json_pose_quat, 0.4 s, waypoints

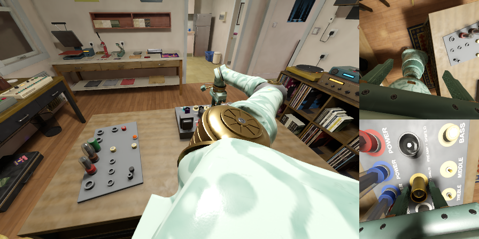R 77 -760 105, 1 0 -100, 50 -87 1, 42. L 409 13 376, 0 0 -100, 0 -100 0, 110. Base. Head -72 39. Camera 74 -73 547, 24 -74 -63, -95 -31 0
{"right": {"position": [0.077, -0.760, 0.105], "rotation": [0.003, 0.966, 0.258, 0.002], "gripper": 0.042}, "left": {"position": [0.409, 0.013, 0.376], "rotation": [0.001, 1.000, 0.000, 0.001], "gripper": 0.110}, "base": [0.000, 0.000, 0.000], "head": [-1.257, 0.682]}

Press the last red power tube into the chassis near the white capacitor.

{"right": {"position": [0.077, -0.759, 0.117], "gripper": 0.043}}
